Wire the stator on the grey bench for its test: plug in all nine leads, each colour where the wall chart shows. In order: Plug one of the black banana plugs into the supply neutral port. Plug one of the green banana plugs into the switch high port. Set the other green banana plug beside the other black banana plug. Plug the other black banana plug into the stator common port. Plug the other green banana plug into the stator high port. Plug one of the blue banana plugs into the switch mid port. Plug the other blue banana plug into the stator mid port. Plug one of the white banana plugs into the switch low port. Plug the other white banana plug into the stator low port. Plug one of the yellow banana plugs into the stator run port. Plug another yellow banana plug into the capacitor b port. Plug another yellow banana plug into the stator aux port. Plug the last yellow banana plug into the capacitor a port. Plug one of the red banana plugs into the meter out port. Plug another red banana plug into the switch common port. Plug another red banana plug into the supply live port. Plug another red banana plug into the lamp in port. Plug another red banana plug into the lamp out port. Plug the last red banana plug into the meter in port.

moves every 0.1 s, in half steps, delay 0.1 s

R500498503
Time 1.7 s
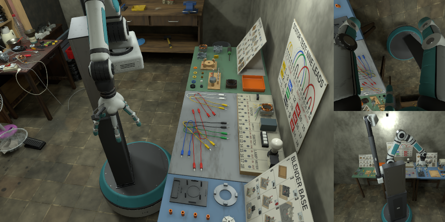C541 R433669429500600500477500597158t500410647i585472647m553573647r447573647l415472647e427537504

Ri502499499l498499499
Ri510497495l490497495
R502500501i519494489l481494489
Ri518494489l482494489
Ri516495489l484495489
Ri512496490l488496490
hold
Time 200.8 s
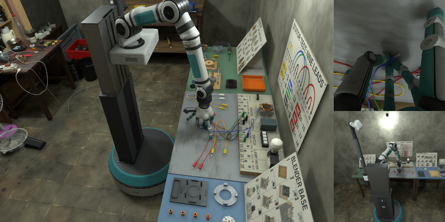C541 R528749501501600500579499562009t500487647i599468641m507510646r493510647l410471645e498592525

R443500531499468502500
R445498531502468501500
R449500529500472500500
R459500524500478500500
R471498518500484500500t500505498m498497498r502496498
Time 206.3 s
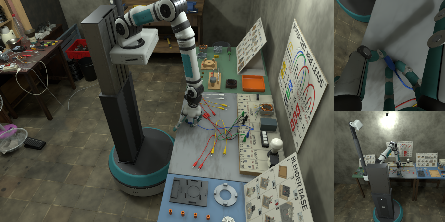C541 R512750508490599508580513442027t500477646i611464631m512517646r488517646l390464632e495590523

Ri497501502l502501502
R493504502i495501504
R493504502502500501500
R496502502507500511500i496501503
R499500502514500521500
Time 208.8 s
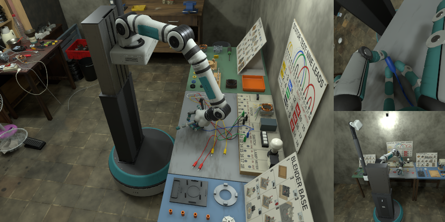C541 R513748507442568544555573460023t500479646i608465634m512515645r488514645l391464633e502623520

Rt500502499m500502500
Rt500508496i503499498m497497498r503498498l502501502
Rt500515492i500501500m493492494r507493495l504501504
Rt500518489i497501503m490488492r509489492l506502505
Rt500512493i494502505l506502505
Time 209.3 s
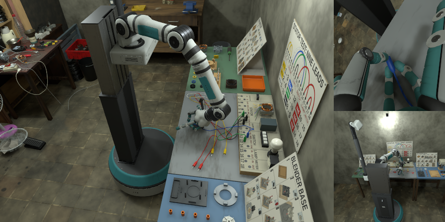C541 R513748508441568544555573460015t500486643i608465633m511512644r490512643l391465633e502624520

Rt500507496i494502505r508492494l506502505
Ri494502505m491492494r509492494l506502504
Rt500507496i496501503l506502504
Rl504501502
Rt500508495r509493494l505501503
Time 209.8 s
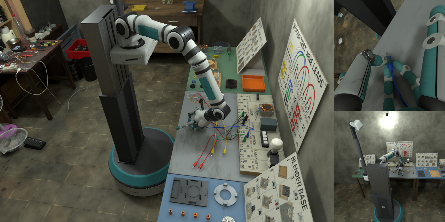C541 R512748508441568544555574460008t500490641i601467640m509510643r490509643l401468640e502624520

Rm490492493r510493494l505502503
Rl505502503
hold
Rr510493493l502501501
Rt500508496m490493493l502500501
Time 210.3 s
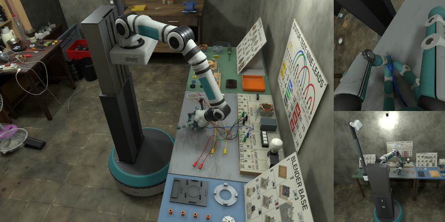C541 R512748508441568544555574460008t500490641i600467640m509509643r491509643l407470644e502624520

Rr511493493
Rm489493493l502500501
hold
hold
Rt500507495m489493492
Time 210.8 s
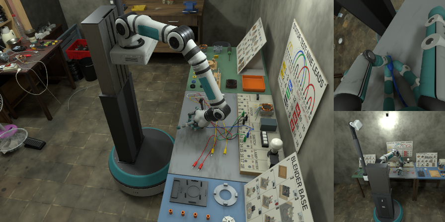C541 R512748508441568544555574460008t500491642i600467640m509510643r491509643l409470645e502624520

Rr512494492
hold
hold
Rm488493493
hold
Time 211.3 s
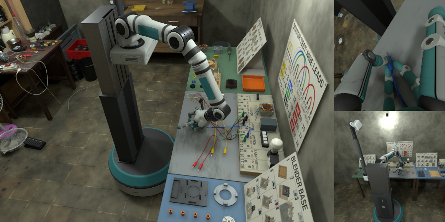C541 R512748508441568544555574460007t500491641i600467640m509510643r491510643l409470645e502624520

Rt500506496
Rm488493492
Rr512494493
Rm487494492
R496496502t500508494m486492490r514492491
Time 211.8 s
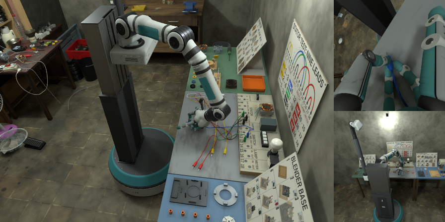C541 R512748508441568544555574460008t500491641i600467640m509509643r491509643l409470645e502624520

R488486503t500510493m485491489r515491490
R475474506t500511493m485490489r515491489
R464462510496498499500
R453456514491498498500
R444450517482502494500
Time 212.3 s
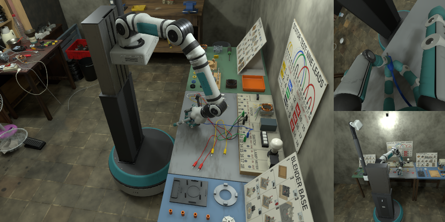C541 R506742509441569542555572459008t500491641i600467640m509510643r491510643l409470645e501616519

R436448521474506488500
R432446526471510482500m484490488
R428444530470514479500
R456446537468512480500
R516452545463508479500
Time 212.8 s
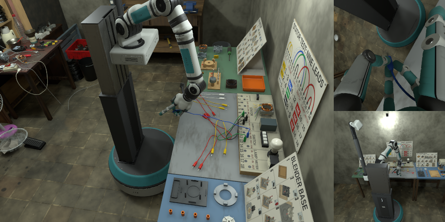C541 R489729515456586527560550438008t500491641i600467640m509510643r491510643l409470645e491584524

R568460550460506479500
R592468548460508476500
R596474542464512472500
R595478531466516469500
R595484521469518468500t500510493r516491489
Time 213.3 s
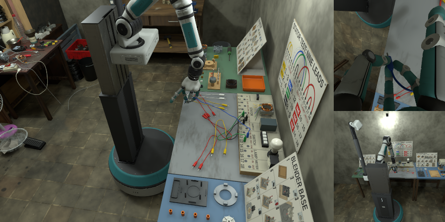C541 R511720526478597495560510421008t500491641i600467640m509510643r491510643l409470645e490565545

R594488510475518468500
R592492503479518468500t500515490m489487490r510488491
R592494498483518469500
R592494498483518469500
R584494499482514474500
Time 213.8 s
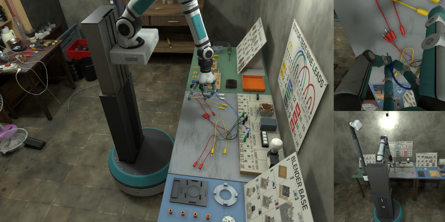C541 R538718528503597475544476413008t500491641i600467640m509510644r491510643l409470645e494564556

R578494500483510479500r512487490
R585496495490506487500
R599498491
R603504484
R603510479
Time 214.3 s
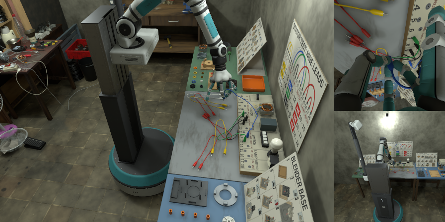C541 R564717526513593466534463414008t500491642i600467640m510510644r491509644l409470645e501571560

R599520473
R595528472
R577540479
R557550489
R535552497
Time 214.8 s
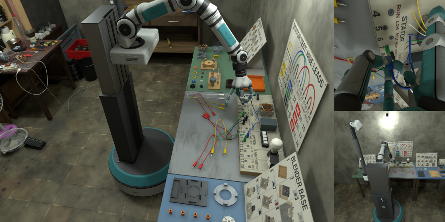C541 R589726520513593466535464414008t500491642i600467640m510510644r491509644l409470645e513590558

R519544502
R506526502
R500508500
hold
hold
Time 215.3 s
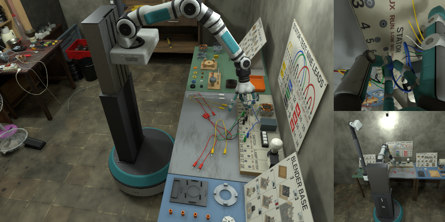C541 R593734521513593466535463414008t500491642i600467640m510510644r491509644l409470645e517600558

R498498499
hold
Rt500518487m486485487r513485487
R498502499502500501500t500519485m485483485r514484485
R498508499504500505500t500520485
R497510498504500505500r515483485
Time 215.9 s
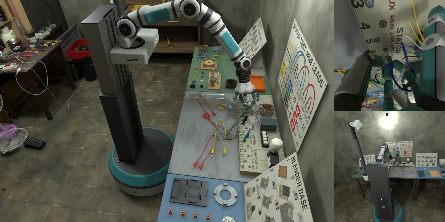C541 R593735521512593466535464413007t500492641i600467640m509509644r491509643l409470645e517601557

R498510499
R497508500
R497508500
R498508499
R498508499
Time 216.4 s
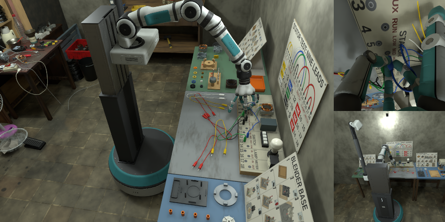C541 R593738521511594467536466413007t500492641i600467640m509510644r491509644l409470645e518604557

R498506499
hold
hold
R496506499
R496510499
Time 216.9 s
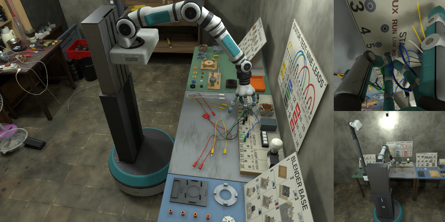C541 R593738521511594467536466413007t500492641i600467640m510510644r491509644l409470645e518605557

R496516499
R497518500
R496518505
R495520506
R496522502
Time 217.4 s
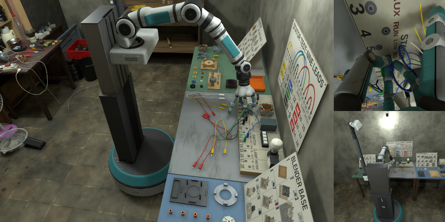C541 R593740521511594467535465413007t500494640i600467640m509510644r490510644l409470645e518607557

R494522498
R493524499
R492524504
R495524504t500514489
R498520499t500510492
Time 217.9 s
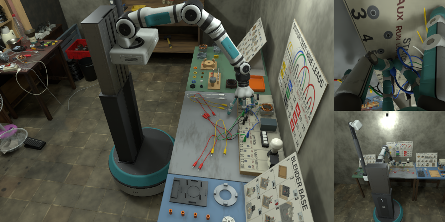C541 R592742522512594468535466413000t500501635i603471639m510504642r490503641l409470645e519608557

R499516494t500507495m485489488r515491489
hold
Rt500508494m485488487r516490488
Rt500510493m484487487
Rt500511492i500497499m486486487r516488488
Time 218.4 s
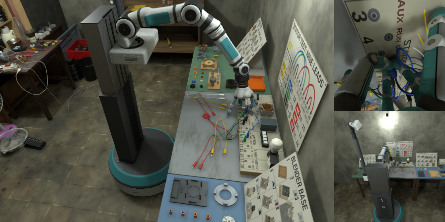C541 R593743522514594469534466412000t500501636i603471639m510504642r490502641l409470645e518608557

R500506497t500505497i503496497m490492493r512494493l494499497
R498500499t500490505m499503500r503505500l488496492
R498500499t500478510i509494492m505512504r497514504l481494486
R498500499t500478510i507494494m505513504r496515505l484495488
R498496499498500503500i506494494m505512504r497516505
R498494499500500503500t500488505i505496494m501509502r499515504l494498496
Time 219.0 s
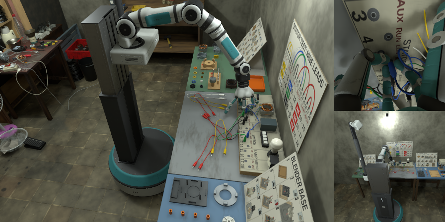C541 R593742522512594468535466413017t500487642i609466633m514513645r486510644l391465633e519608557

R498492496509500505500t500488505i504498496r499512503l497499497
R497490490517500508500t500489505i501500499m499504501r500511503
R499488489519500508500t500491504i503499497
R497486490522500507500t500494502i502499498r501500500
R499484492522500507500t500499500r501495499l498499498
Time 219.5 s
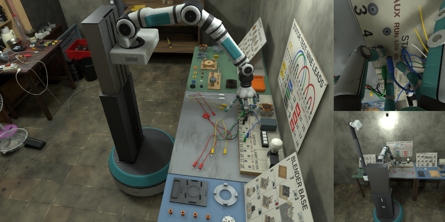C541 R593740521507598479536478409037t500473648i611464630m513520647r486525648l391465633e518607554

R500484490522500507500t500504498r501494498l498499498
R502484491522500507500t500505498m500499500
R502484491521500506500l496499496
R499490494512500504500r500499500
R497496498504500501500t500501500m500499500
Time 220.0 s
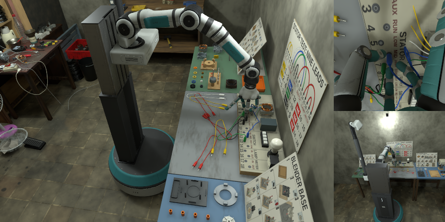C541 R593736519500600499537499407031t500477647i613463629m513519647r487519646l391465633e516611548

Rl498499498
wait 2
Rl496499496
R498498499
hold
R497498498
hold
R498498499m500501500
hold
